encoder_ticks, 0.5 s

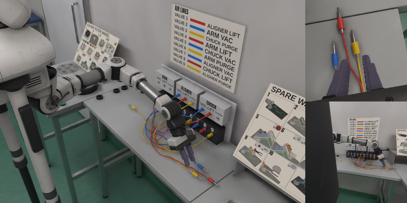R joints -9 89 99 105 96 52 -6, 594 -450 61, -1 -50 -87, -100 3 -1, 23. Torso joints 687. Camera -101 -963 917, 57 60 -55, 72 -69 -1
1950,3065,3172,3240,3145,2638,1976,23,687

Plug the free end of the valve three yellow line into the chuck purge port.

1987,3053,3177,3199,3142,2636,1987,20,687
